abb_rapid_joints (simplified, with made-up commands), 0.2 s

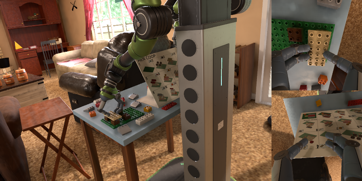R joints -4 -38 140 -41 -102 -95, 217 -281 291, 0 0 -100, 0 100 0, 43, tips 0 -31 145, 12 29 147, -12 29 147. L joints -6 -28 91 -43 -72 -71, 232 276 41, 0 0 -100, 7 100 0, 29, tips 0 23 129, 12 -23 131, -12 -23 131. Torso joints 797. Base. Camera -550 735 462, 74 -59 -33, -65 -75 -13
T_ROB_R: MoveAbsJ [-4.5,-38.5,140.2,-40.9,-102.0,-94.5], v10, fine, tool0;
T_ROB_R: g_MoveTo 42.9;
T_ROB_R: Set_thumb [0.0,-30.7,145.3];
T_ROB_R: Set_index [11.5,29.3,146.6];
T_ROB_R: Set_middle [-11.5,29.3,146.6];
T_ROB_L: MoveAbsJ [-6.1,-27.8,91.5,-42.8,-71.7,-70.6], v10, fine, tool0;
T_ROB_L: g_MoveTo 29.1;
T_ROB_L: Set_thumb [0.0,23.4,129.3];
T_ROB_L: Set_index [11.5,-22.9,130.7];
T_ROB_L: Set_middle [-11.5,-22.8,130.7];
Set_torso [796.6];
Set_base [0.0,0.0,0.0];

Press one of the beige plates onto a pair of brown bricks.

T_ROB_R: g_MoveTo 43.4;
T_ROB_R: Set_thumb [0.0,-30.9,145.4];
T_ROB_R: Set_index [11.5,29.6,146.7];
T_ROB_R: Set_middle [-11.5,29.7,146.7];
T_ROB_L: MoveAbsJ [-6.1,-27.6,90.7,-42.9,-71.3,-70.2], v20, fine, tool0;
T_ROB_L: g_MoveTo 14.5;
T_ROB_L: Set_thumb [0.0,13.4,124.4];
T_ROB_L: Set_index [11.5,-15.0,127.7];
T_ROB_L: Set_middle [-11.5,-14.9,127.7];
Set_base [0.2,0.0,0.0];
